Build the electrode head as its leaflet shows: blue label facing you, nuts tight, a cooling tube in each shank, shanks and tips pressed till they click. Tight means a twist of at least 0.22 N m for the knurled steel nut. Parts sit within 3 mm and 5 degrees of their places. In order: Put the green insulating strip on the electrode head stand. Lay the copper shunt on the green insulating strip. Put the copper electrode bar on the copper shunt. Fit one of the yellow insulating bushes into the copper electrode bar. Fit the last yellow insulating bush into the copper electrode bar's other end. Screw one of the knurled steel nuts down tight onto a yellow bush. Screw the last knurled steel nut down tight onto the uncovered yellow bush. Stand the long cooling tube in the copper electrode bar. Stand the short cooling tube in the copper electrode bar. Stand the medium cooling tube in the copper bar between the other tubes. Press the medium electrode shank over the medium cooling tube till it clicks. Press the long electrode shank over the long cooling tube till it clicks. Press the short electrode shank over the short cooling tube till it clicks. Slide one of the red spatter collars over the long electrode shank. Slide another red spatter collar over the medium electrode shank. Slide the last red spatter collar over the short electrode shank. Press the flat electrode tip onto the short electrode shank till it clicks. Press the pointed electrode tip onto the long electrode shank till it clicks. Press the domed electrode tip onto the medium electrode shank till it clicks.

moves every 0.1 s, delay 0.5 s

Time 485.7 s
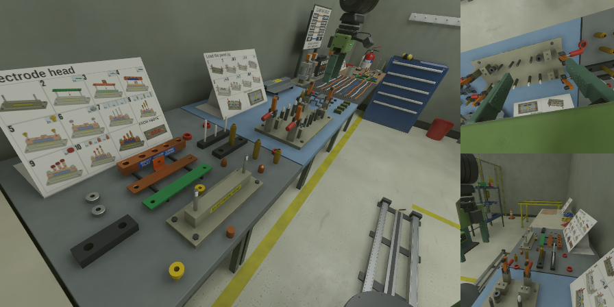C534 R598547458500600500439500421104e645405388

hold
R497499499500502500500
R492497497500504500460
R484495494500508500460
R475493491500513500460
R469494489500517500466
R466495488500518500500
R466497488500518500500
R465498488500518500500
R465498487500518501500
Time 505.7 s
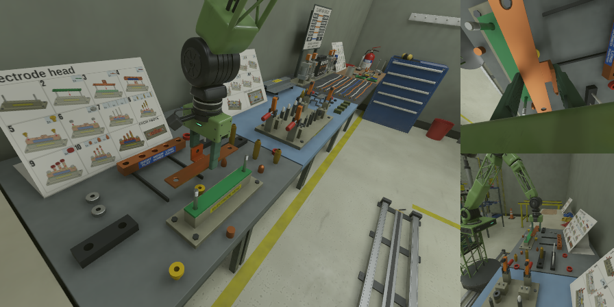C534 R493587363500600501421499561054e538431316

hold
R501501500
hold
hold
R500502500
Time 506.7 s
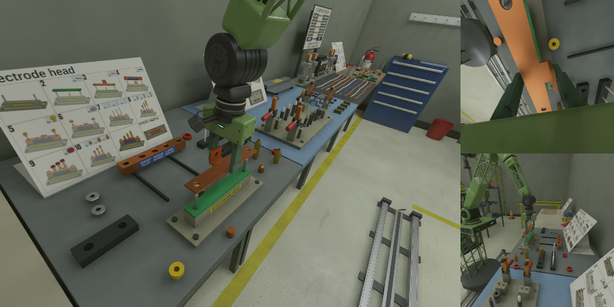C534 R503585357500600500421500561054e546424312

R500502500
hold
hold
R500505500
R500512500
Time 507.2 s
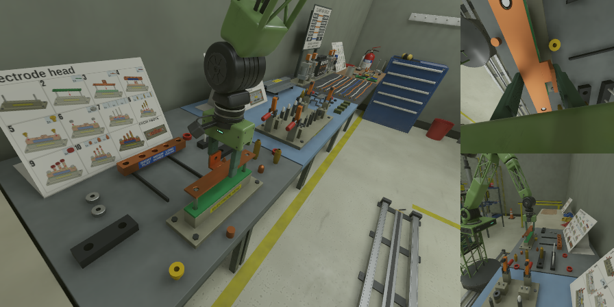C534 R503588357500600500421500561054e544426314

R500520500
R500523500
R500519500
R500512500
R501505499
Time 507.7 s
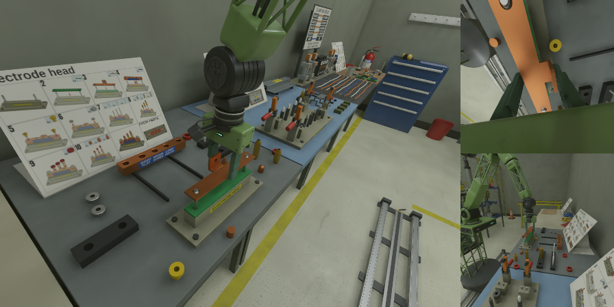C534 R503592357500600500421500561054e542428315

R500503500
hold
R500499500
hold
hold
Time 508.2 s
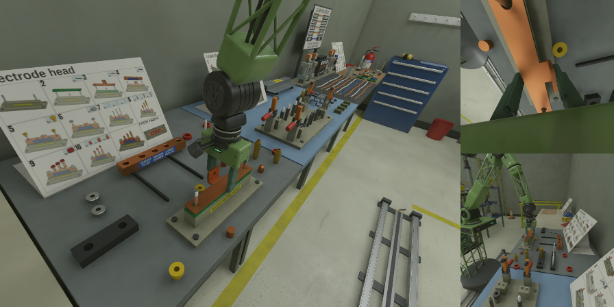C534 R503601357500600500421500561054e538433320

R500500500500500500510
R500500500500500500509
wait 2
R500496500
R500488500
R500477500
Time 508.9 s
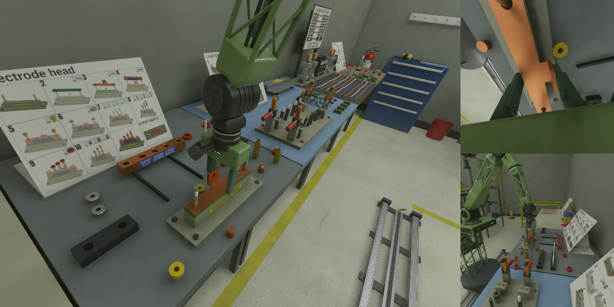C534 R503601357500600500421500561057e538434320

R499468500
R496469503
R491478507
R481492513499500500487
R470503520
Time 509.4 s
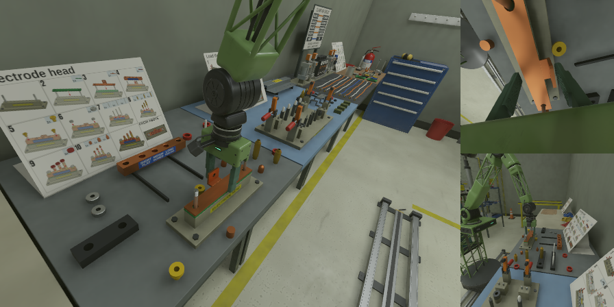C534 R503596357500600500421500561063e540430318

R463509526
R458511530
R457509531
R456509531
R456509531
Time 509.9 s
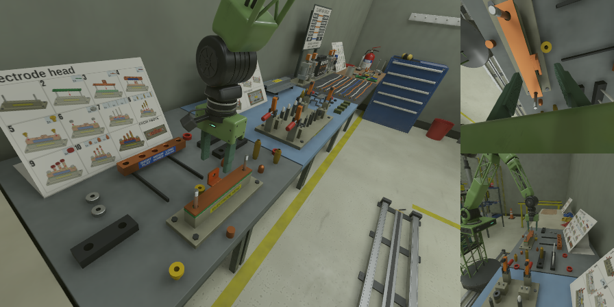C534 R497587361500600500421500561057e543427314

R455509531
R456509531
R458508530
R464509526
R472511520
